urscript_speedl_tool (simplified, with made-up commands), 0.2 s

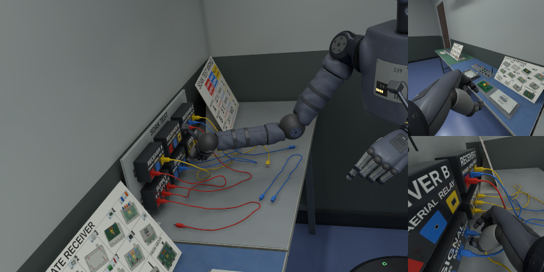R -192 883 1661, -63 74 24, 37 2 93, 11, tips 15 28 125, 15 65 125, 7 43 73, -10 40 66, -22 39 59. L 251 569 903, -61 75 27, 59 21 78, 11, tips 15 -28 124, 15 -65 126, 6 -43 74, -10 -40 66, -22 -39 59. Base. Camera 953, -6 43 90, 99 15 0

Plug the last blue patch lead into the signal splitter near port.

right: speedl(in_tool([0.052, 0.006, -0.149, 0.28, -0.01, -0.31]), a=5)
right: rq_move(225)
right: set_thumb([0.000, 0.000, 0.000])
right: set_index([0.000, 0.000, 0.000])
right: set_middle([0.000, 0.000, 0.000])
right: set_ring([0.000, 0.000, 0.000])
right: set_little([0.000, 0.000, 0.000])
left: speedl(in_tool([0.000, 0.000, 0.000, 0.00, 0.00, 0.00]), a=5)
left: rq_move(226)
left: set_thumb([0.000, 0.000, 0.000])
left: set_index([0.000, 0.000, 0.000])
left: set_middle([0.000, 0.000, 0.000])
left: set_ring([0.000, 0.000, 0.000])
left: set_little([0.000, 0.000, 0.000])
set_base([0.000, 0.000, 0.00])
